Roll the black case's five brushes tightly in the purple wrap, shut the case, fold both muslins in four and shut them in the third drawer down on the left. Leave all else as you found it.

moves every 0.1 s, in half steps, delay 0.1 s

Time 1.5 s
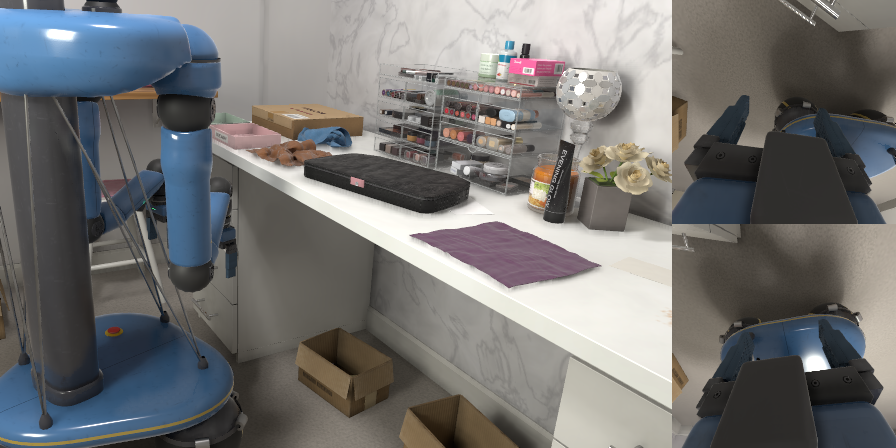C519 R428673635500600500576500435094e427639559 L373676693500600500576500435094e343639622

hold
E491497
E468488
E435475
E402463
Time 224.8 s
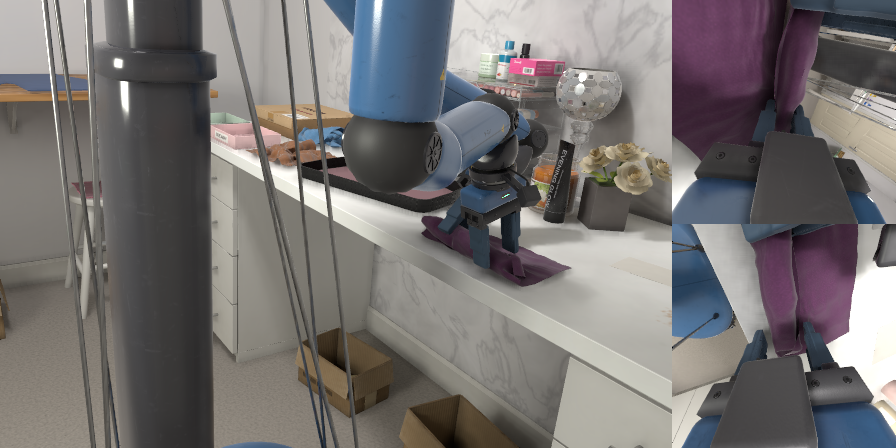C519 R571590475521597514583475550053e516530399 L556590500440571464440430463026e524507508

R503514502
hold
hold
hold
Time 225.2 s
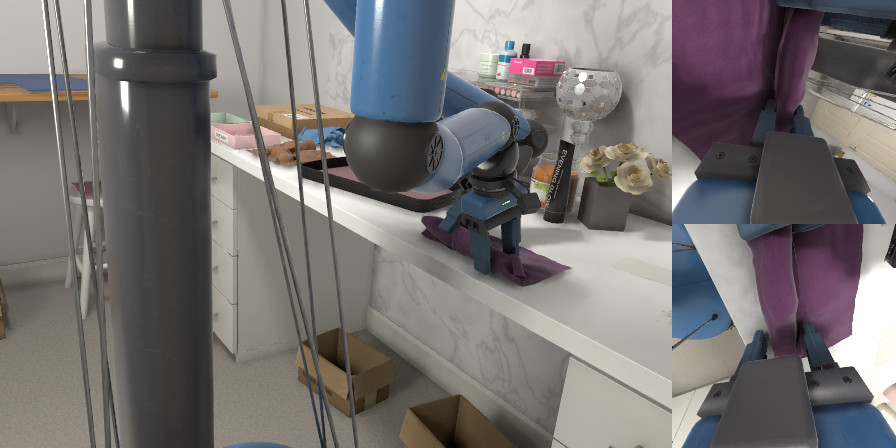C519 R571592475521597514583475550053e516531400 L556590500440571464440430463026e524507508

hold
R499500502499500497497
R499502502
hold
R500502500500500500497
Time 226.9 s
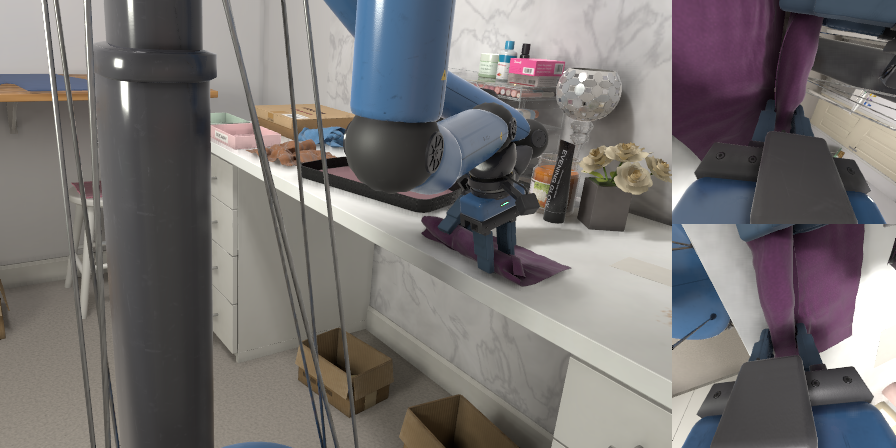C519 R571592476522597513582474550036e516531400 L556590500440571464440430462026e524507508

R500500500500500500497
hold
R500500500500500500497
hold
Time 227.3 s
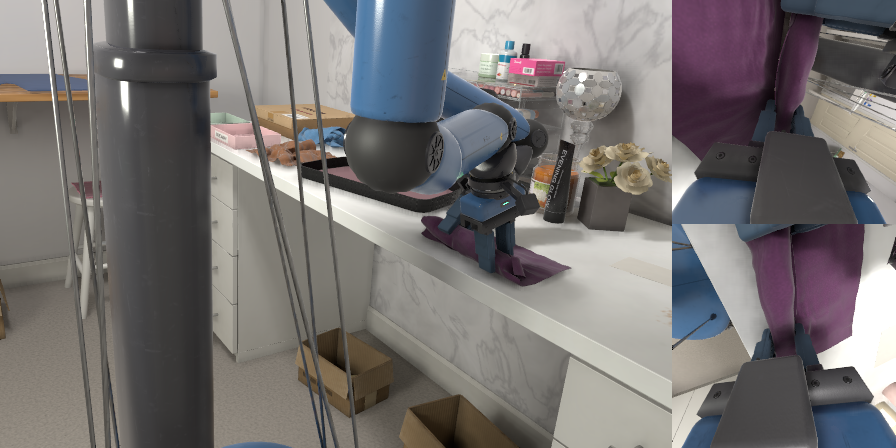C519 R571593476522597513582474550031e516531400 L556590500440571463440430462026e524507508

R500500500500500500497
hold
R498500499500500500497
hold
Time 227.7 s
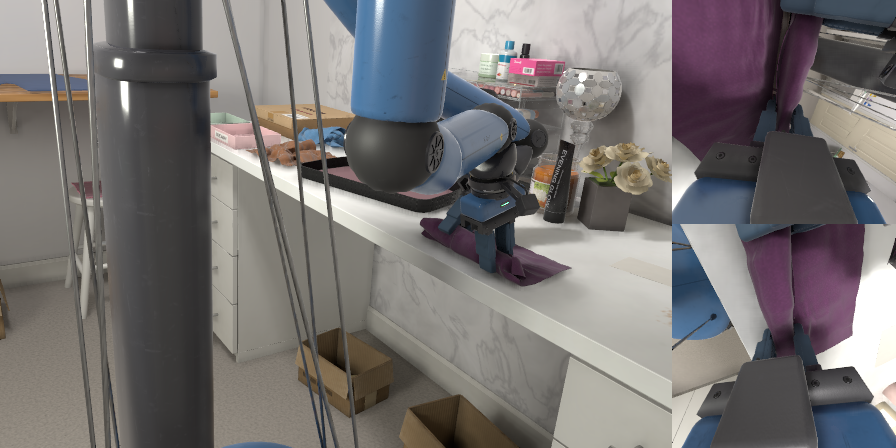C519 R572593476522597513583474550029e516531400 L556590500440571463440430463024e524507508

R500500500
hold
L500500500500500500510
hold
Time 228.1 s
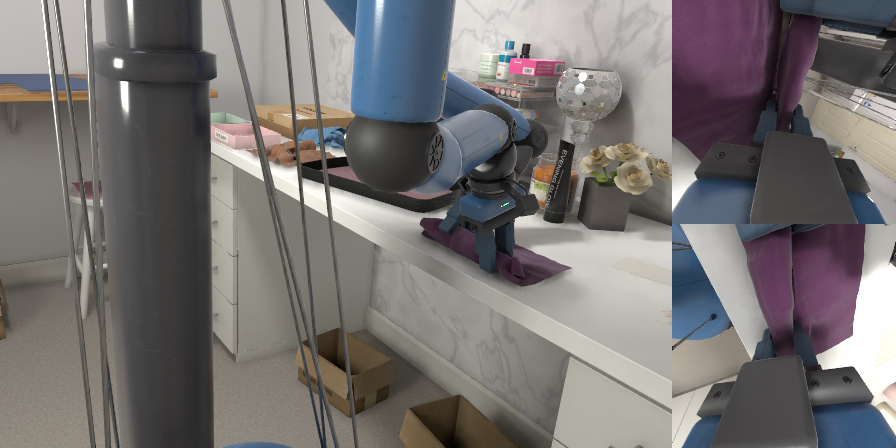C519 R571593476522597513583474550029e516531400 L556590500440571463440430463024e524507508

L500498500
R500498500500500500497
R500498500500500500497 L498500499
L498500499
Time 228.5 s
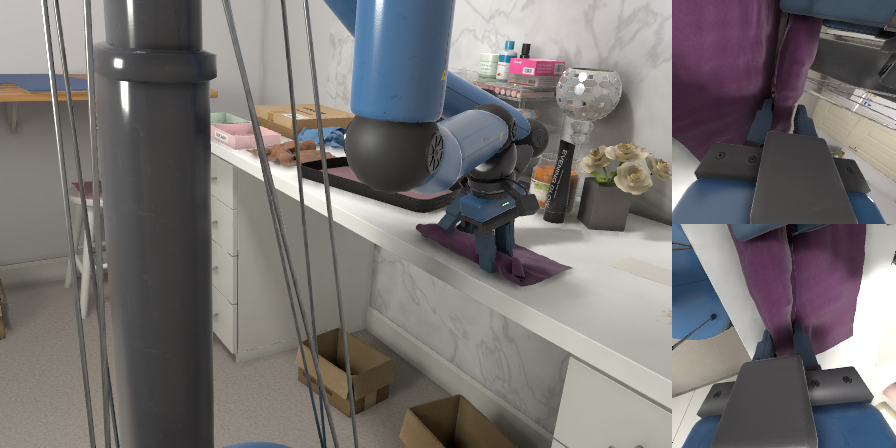C519 R571593476522597513583474550028e516531400 L556590500440571463440430463033e524507508

R500500500
L498498499
hold
L498498499
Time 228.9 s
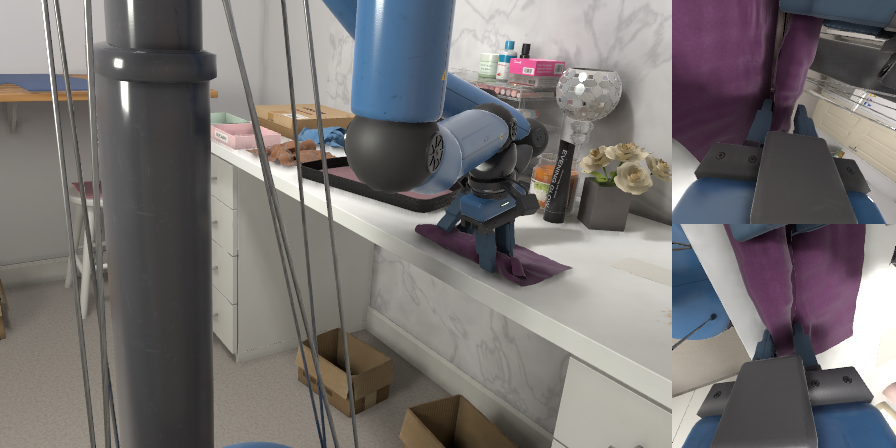C519 R572593476522597513583474550028e516531400 L556589500440571463440430463034e523508508

hold
hold
L509490505497502501504
L519482511498502499510
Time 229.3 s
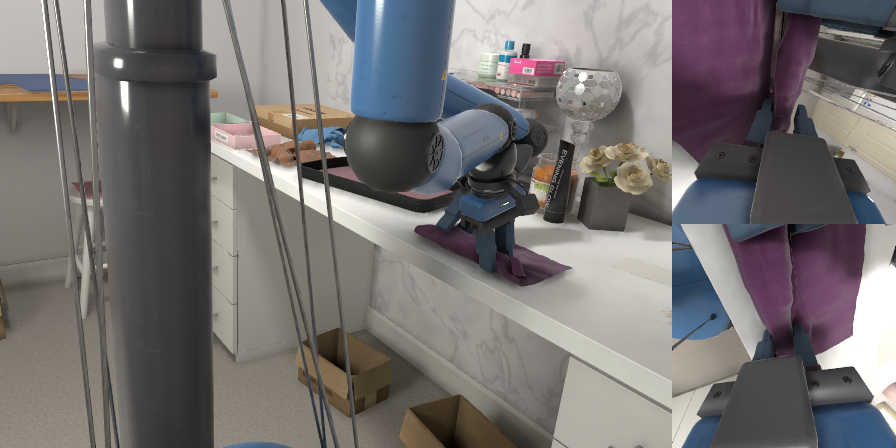C519 R571593476522597513583474550028e516531400 L555589500440571463440430463034e522508508

L528480516504500493500
R500500500500500500497 L531486518507500488515
L524490514510500483500
L515494509512500479500
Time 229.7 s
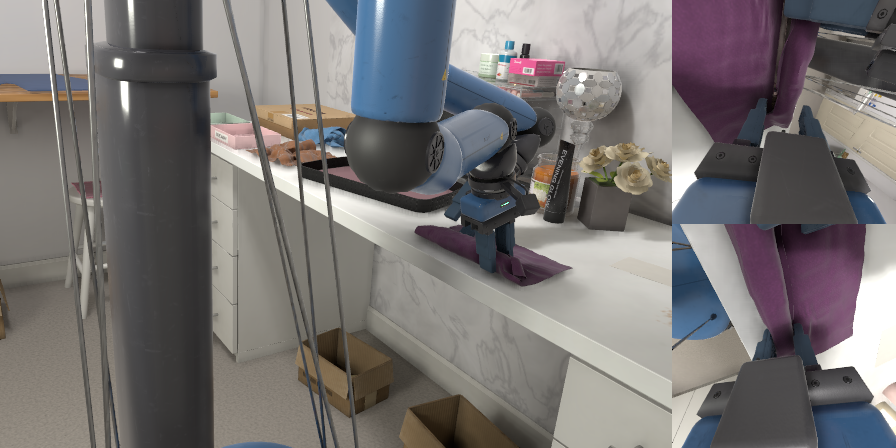C519 R572593476522597513583474550028e516531400 L561586503443574465436433462049e524507509

L509496505512500479500
L509494505512500479500
L500494500513500478500
L490496494513500478500
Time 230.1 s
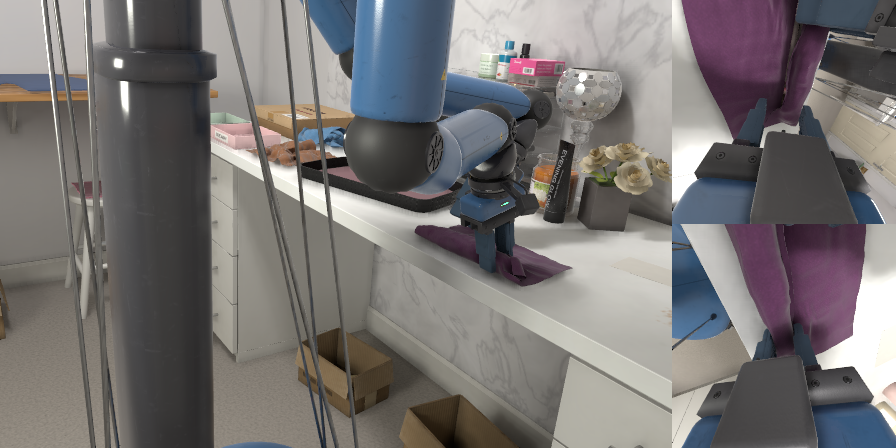C519 R571593476522597513583474550028e516531400 L564584505456586473427448456049e513515506

L486498492513500478500
L486496492513500478500
L486494492513500478500
L486496492516500477506
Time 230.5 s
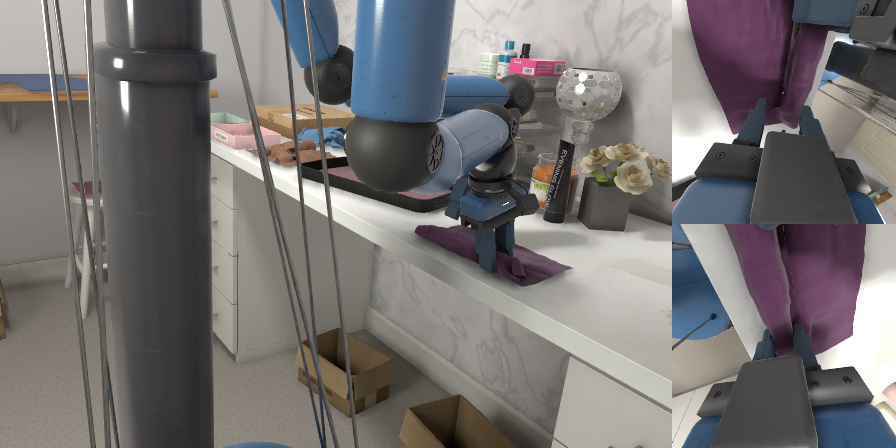C519 R571593476522597513583474550028e516531400 L561583503472594482419467452049e499523502

L488502493514500476500
L490506494514500476500
L491508495515500474500
L491508495515500474500
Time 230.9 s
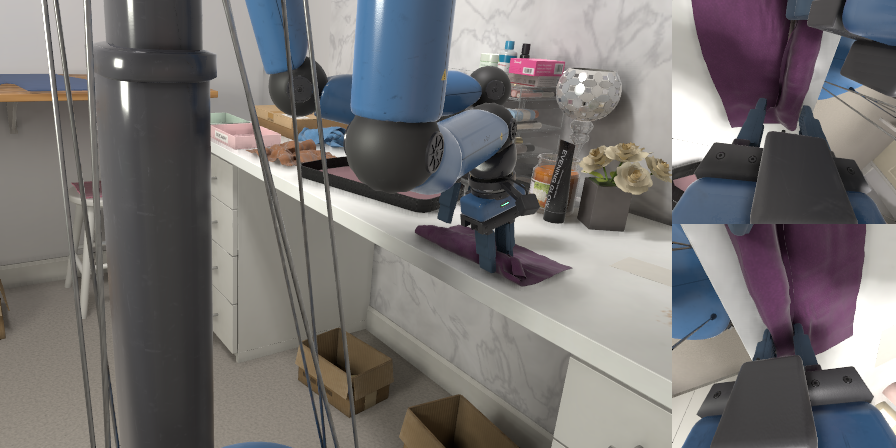C519 R571593476522597513583474550028e516531400 L559583502490599494415488449049e485528498

L491508495515500474500
L491506495515500474500
L491506495515500474500
L491504495514500476500
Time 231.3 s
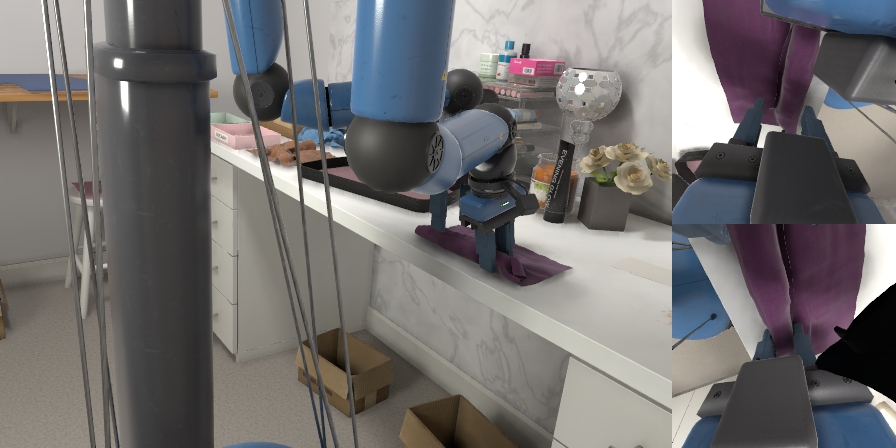C519 R571593476522597513583474550028e516531400 L557585501510599506415512449055e471530497

L495502497509500485500
hold
R500500500500500500497
hold
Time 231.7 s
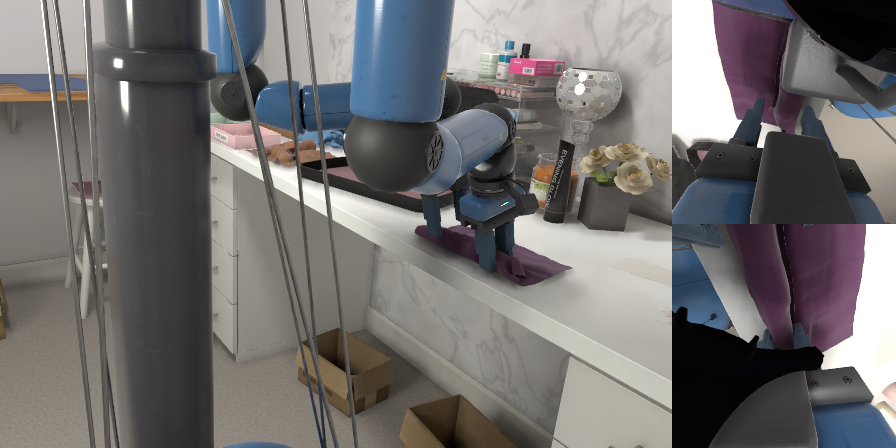C519 R571593476522597513583474550028e516531400 L556586500522597513417526450055e463531497

hold
hold
hold
hold
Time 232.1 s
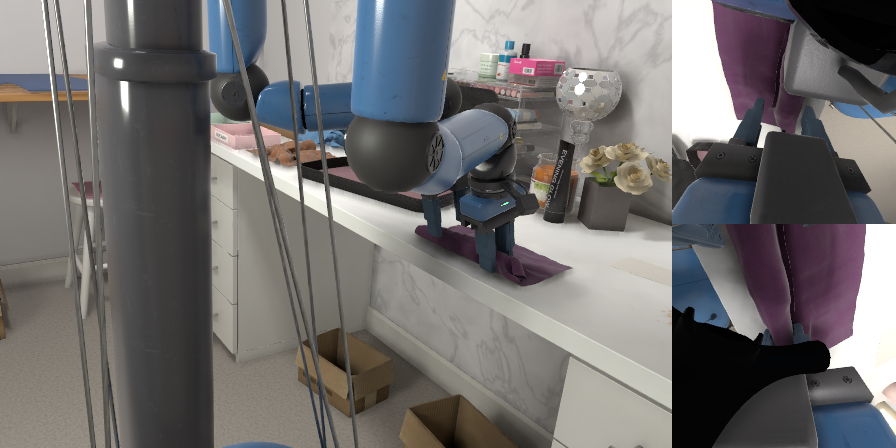C519 R571593476522597513583474550028e516531400 L556586500522597513417525450055e463531497

hold
L500500500500500500488
L500502500
hold
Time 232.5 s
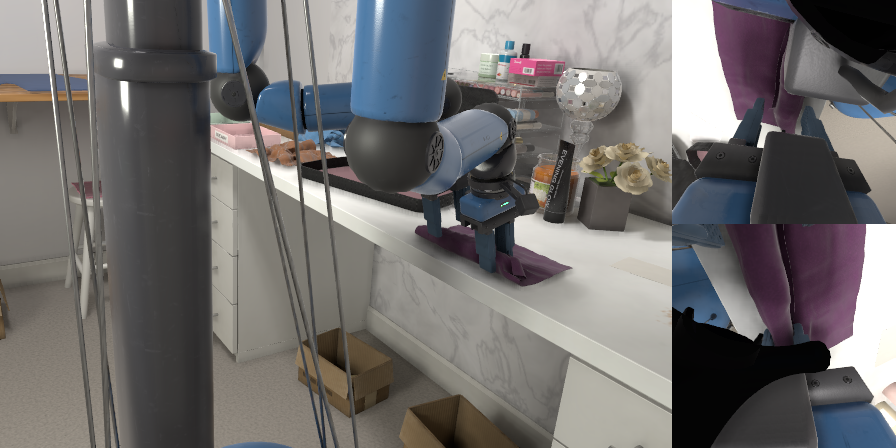C519 R571593476522597513583474550028e516531400 L556586500522597513417525450055e463531497

L500502500
L500504500
L500504500501500498500
L502508501
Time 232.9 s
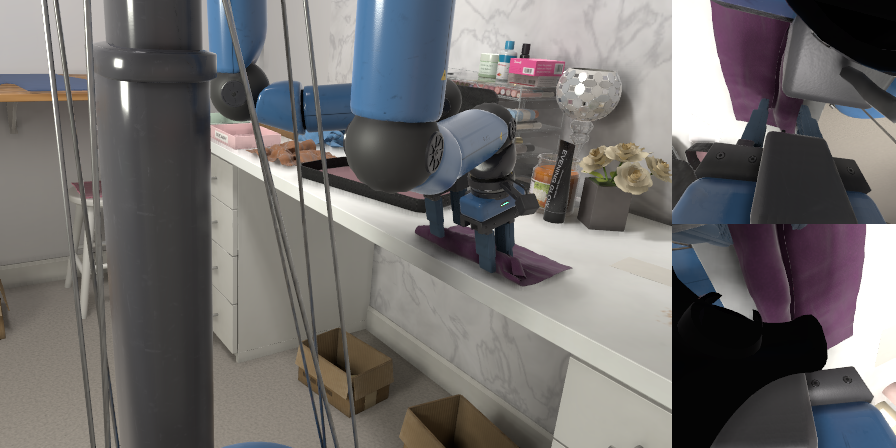C519 R571593476522597513583474550028e516531400 L556586500522597513417525450043e463531497

L502512501
L503514502
L503516502
L503516502
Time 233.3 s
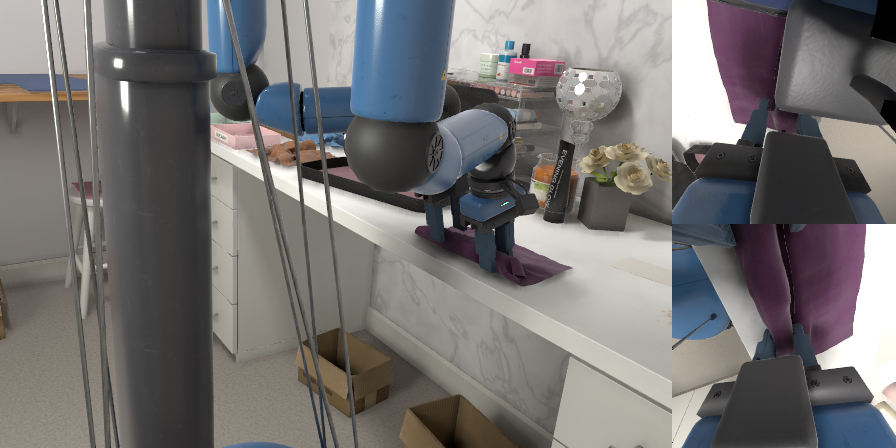C519 R571593476522597513583474550028e516531400 L556589500522597513417526450043e463531497

L503514502
L502508501
R500500500500500500497 L500504500
hold
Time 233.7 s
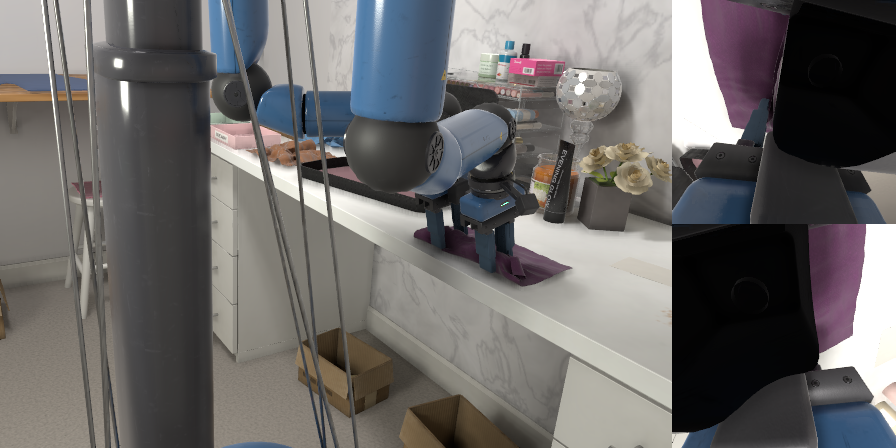C519 R571593476522597513583474550028e516531400 L557592501522597513417526450043e464531497

hold
hold
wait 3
L500500500502498501497
hold
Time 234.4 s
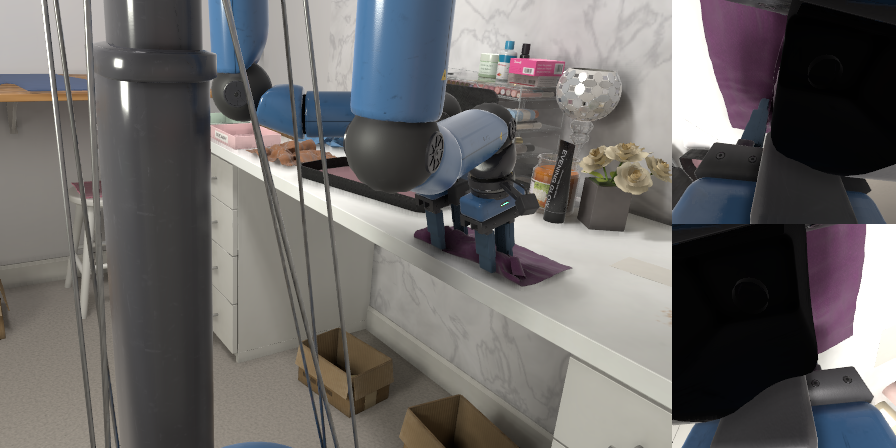C519 R571593476522597513583474550028e516531400 L557592501522597514417526450043e464531497

L500502500
hold
L500500500500500500497
hold
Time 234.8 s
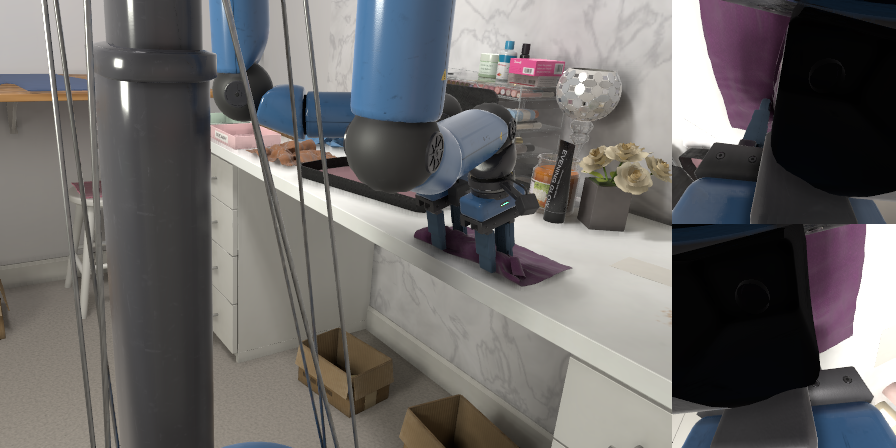C519 R571593476522597513583474550028e516531400 L557592501522597514418526450037e464531497

L500500500500500500497
hold
L500500500500500500497
hold
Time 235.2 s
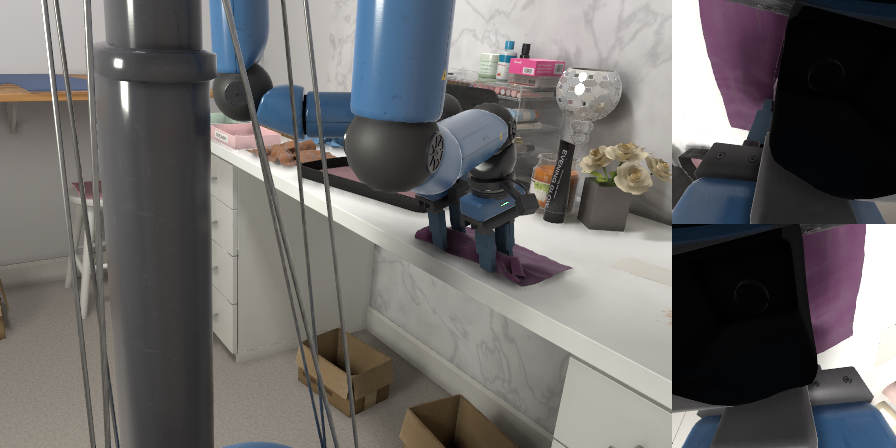C519 R571593476522597513583474550028e516531400 L557592501522597514418526450031e464531497

hold
L500498500500500500497
L500500500
L500500500500500500497
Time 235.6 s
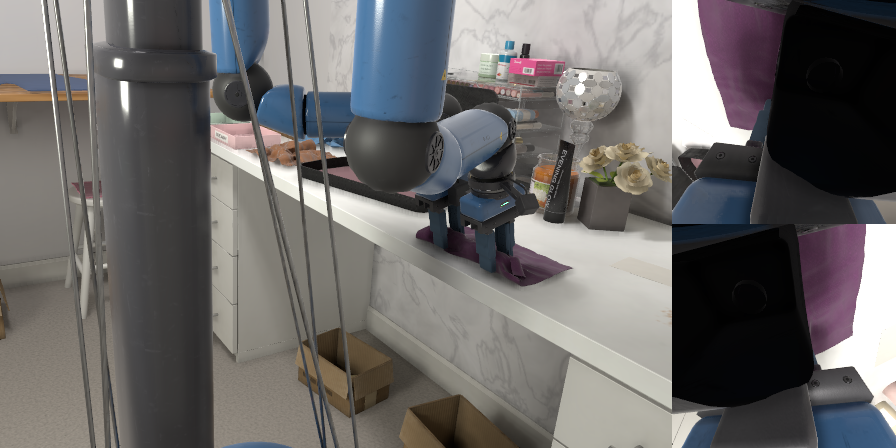C519 R572593476523597513583474550028e516531400 L557592501522597514418526450029e464531497

L500500500
L500500500500500500497
hold
hold
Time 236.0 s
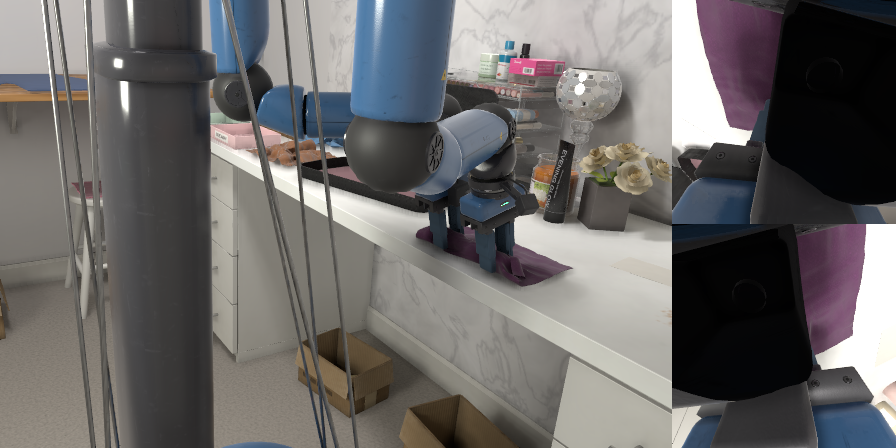C519 R571593476523597513583474550028e516531400 L557593501521597514417525450029e464531497

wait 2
R500500500500500500497
hold
L500498500500500500497
hold
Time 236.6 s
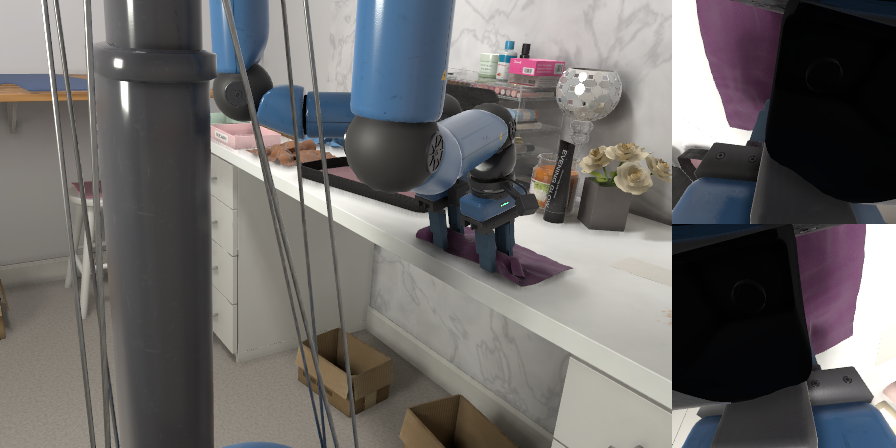C519 R571593476523597513583474549028e516531400 L557593501521597514417525450029e464531497

L500500500
hold
hold
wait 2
R500500500496498507500 L500500500495500504500
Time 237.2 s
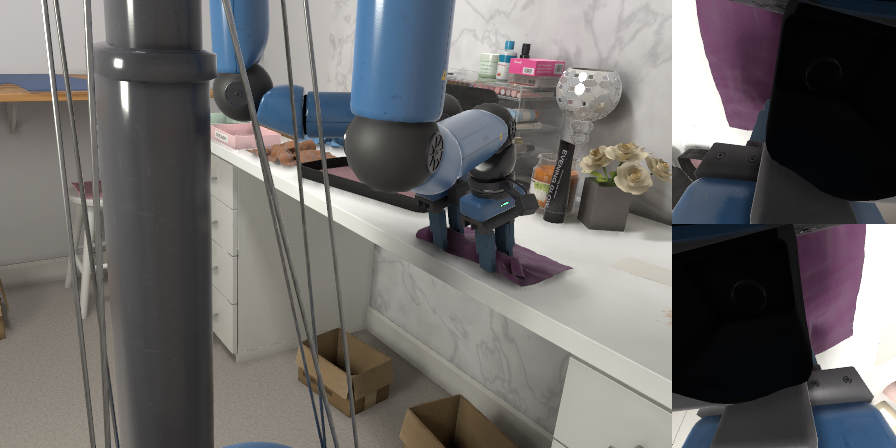C519 R571593476523596513583474550028e516531400 L557593501521597514417525450029e464531497

R500500500492498514500 L498500499491500511500
R500500500491500515500 L500498500492500514497
R498500499491500515497 L500498500492500514497
R498500499491498515500 L498500499492500514500
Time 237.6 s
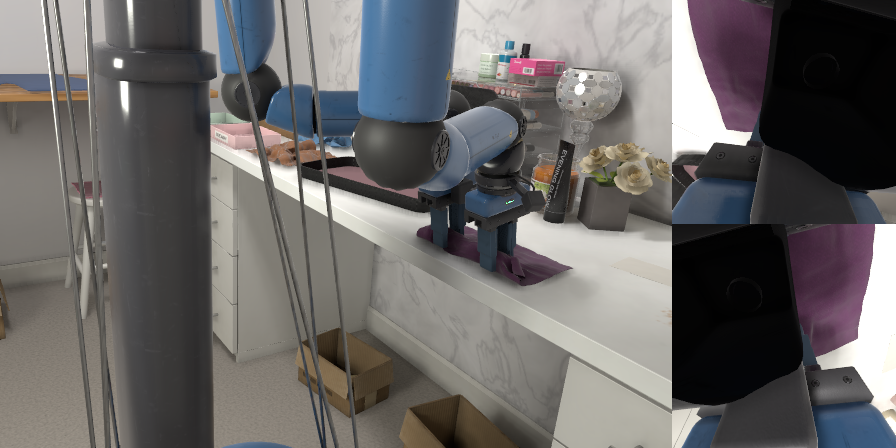C519 R571593476514599508585484551028e519531404 L556592501513599508416516449029e468531496

R498500499491498515500 L500498500492500514497
R498498499491500515500 L498498499490500513497
R500498500491500515500 L500498500490498513500
R500500500491500515500 L500500500492498514500
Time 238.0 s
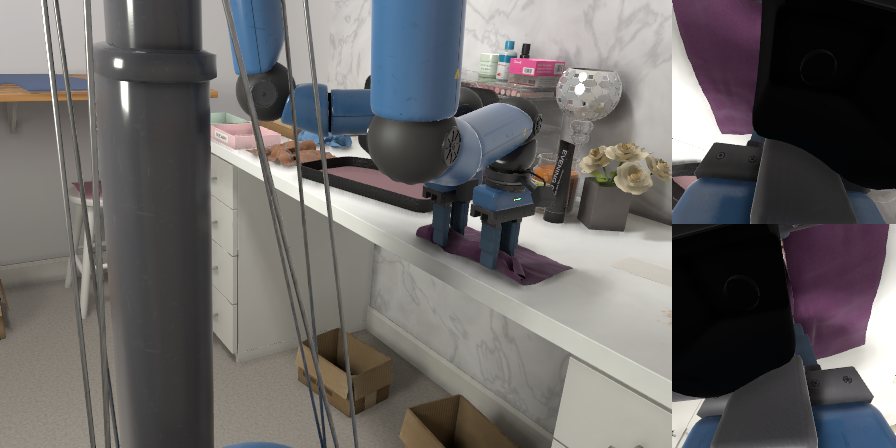C519 R571592476502600502585498552027e523530409 L556592500503600501415503448028e474530497

R498500499491500515500 L500500500491500515500
R498498499492500514500 L498500499491500515500
R498498499492500514500 L498500499492500514497
R498500499491498515500 L498502499492500514500
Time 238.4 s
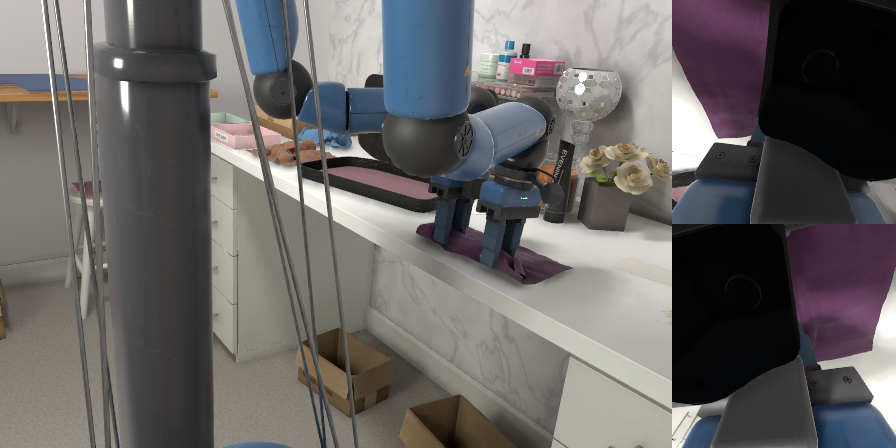C519 R571592475491599495585510552028e527530415 L556592500492600495415490448028e481529498

R500500500489498514500 L498502499491498515500
R500500500489500514500 L498502499491498515500
R498500499491500515500 L498502499491500515500
R500498500491500515500 L500502500489500514497
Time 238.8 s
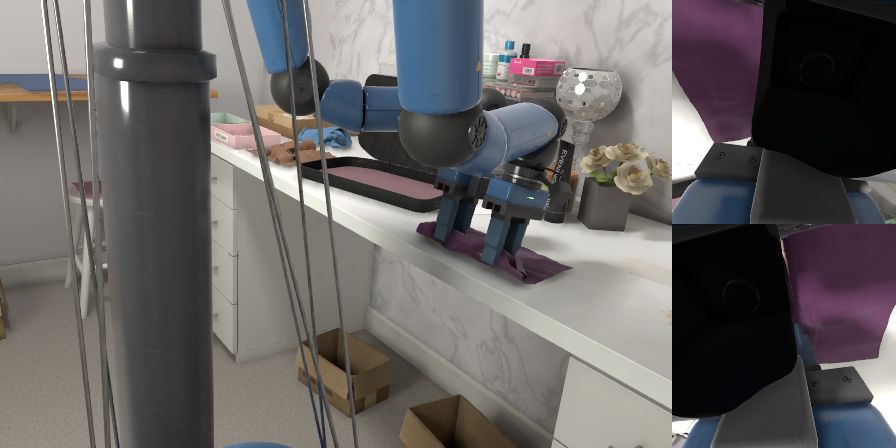C519 R571592475480597488583523551027e532528420 L556591500481597488417477449028e487527499

R503498502491500515500 L502502501489500514500
R503498502491500515500 L503502502491500515500
R503498502491500515500 L503502502491498515500
R505498503491500515500 L503500502491498515497
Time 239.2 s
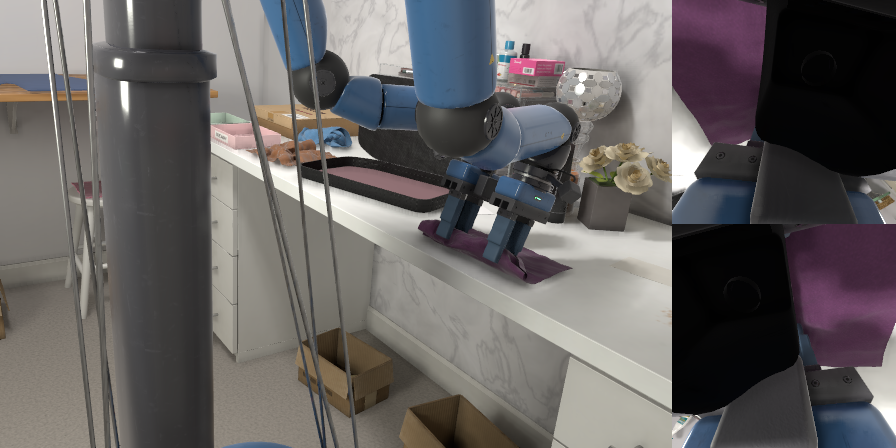C519 R572591476469593481579536549027e538526426 L557591501470593481420464451028e495525501

R505496503491500515500 L503500502491500515500
R503496502492500514500 L502498501492500514500
R500496500493498512500 L500498500493500512500
R498496499493500512500 L498498499493500512497
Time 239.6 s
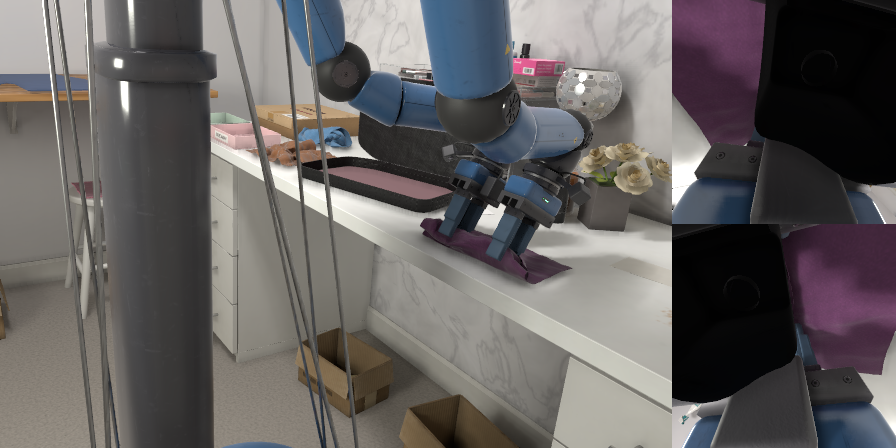C519 R572591476459588475575548546028e544522432 L557591501459588475425452454028e504521503

R498496499493500512500 L498496499493500512500
R500496500493500512500 L500496500494500510500
R500496500493500512500 L500498500494500510500
R497496498493500512500 L498498499493500512500
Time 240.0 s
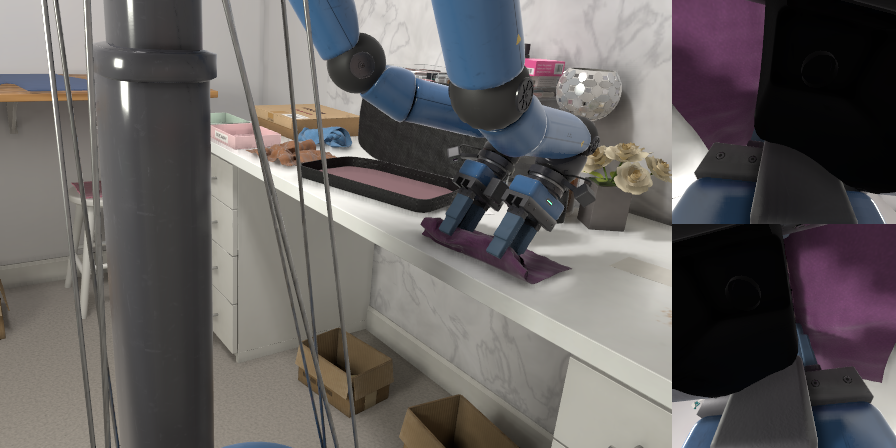C519 R572590476451582470570557543028e549519437 L557590501452582470430443457027e510518505

R495496497493500512500 L495496497493500512500
R493498496494500510500 L493496496494500510500
R493498496494500510500 L495498497494500510497
R495496497493500512500 L495498497494500510500
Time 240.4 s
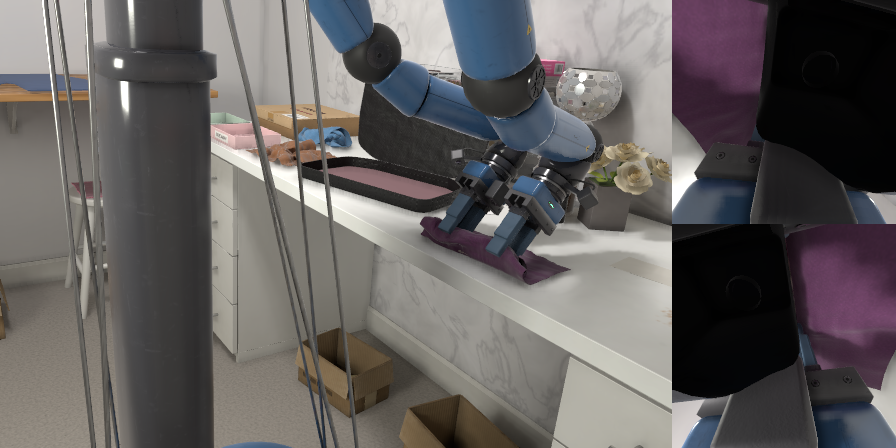C519 R571590475444576466565565540028e553515441 L556590500444576466435435461027e516513506

R497496498493498512500 L495498497494498510500
R497498498 L497498498
R498498499499500502500 L500498500499500502500
hold
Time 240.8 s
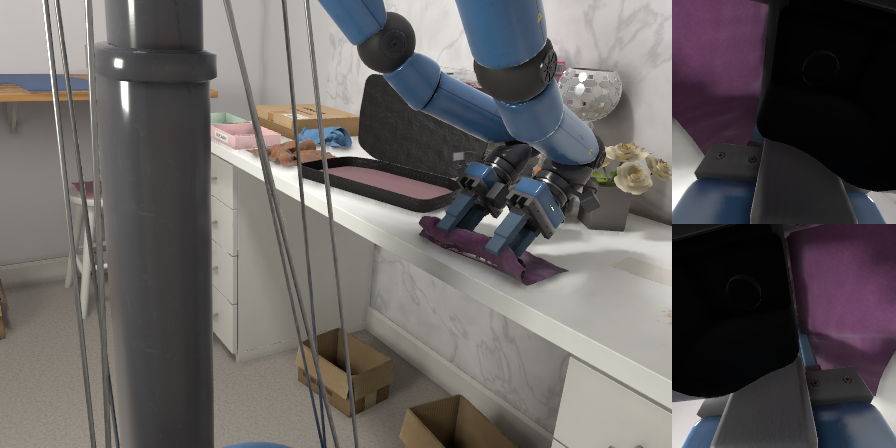C519 R571590475440571463560571537028e557511445 L555589500440571463440430463027e522509508

hold
hold
hold
R502498501 L503500502
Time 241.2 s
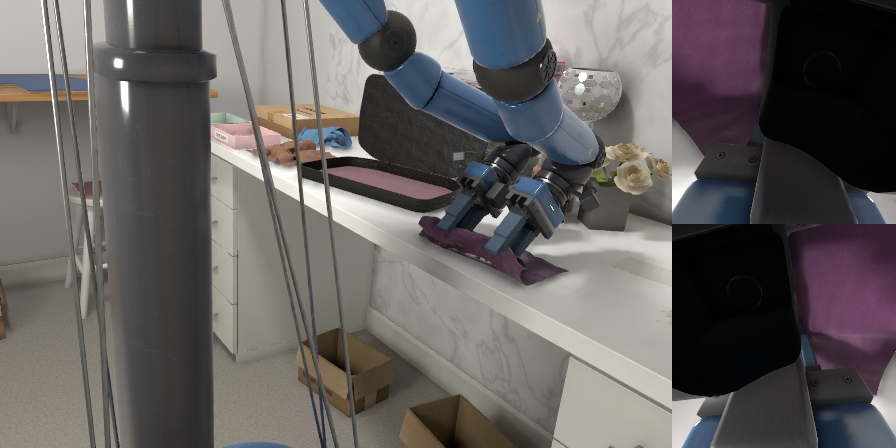C519 R570589475439571463560571537028e557511445 L555589500440571463440429463027e522508508

R505498503 L505498503
R505496503 L505496503
R505496503 L505496503
hold
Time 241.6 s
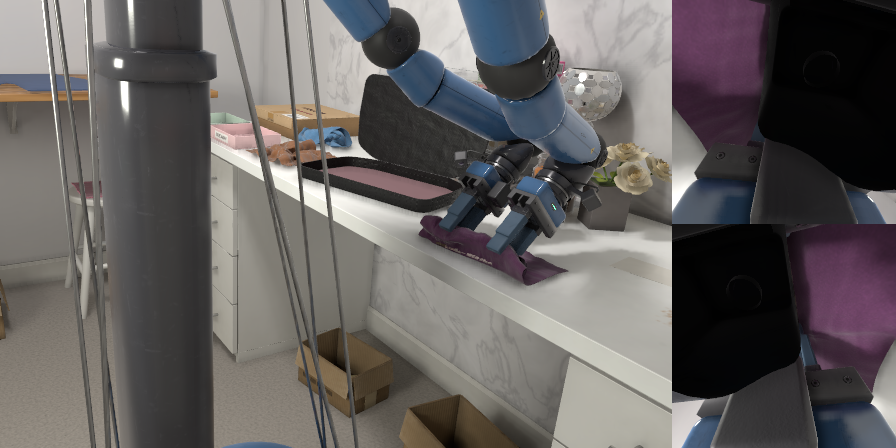C519 R571589476439571463560571537028e558510446 L556589500440571463440429463027e523507508

hold
hold
R500498500
R500498500500500500510
hold
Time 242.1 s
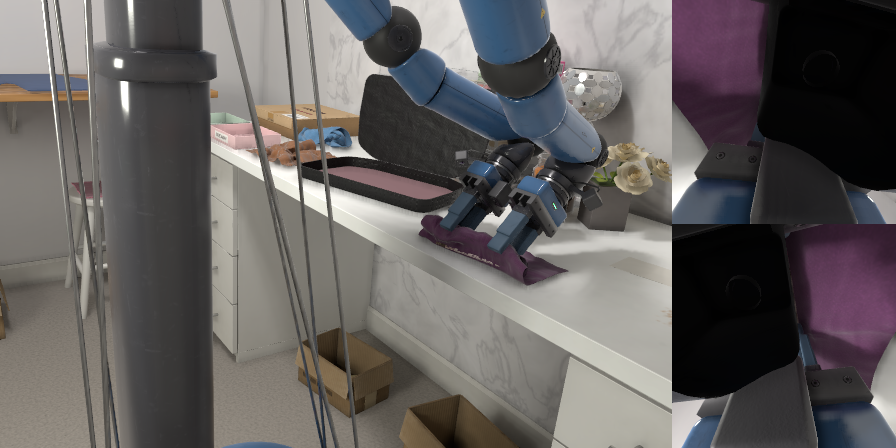C519 R572589476439571463560571537028e559510446 L557589501440571463440429463027e524507509

R498498499 L500500500500500500497
hold
R498496499
hold
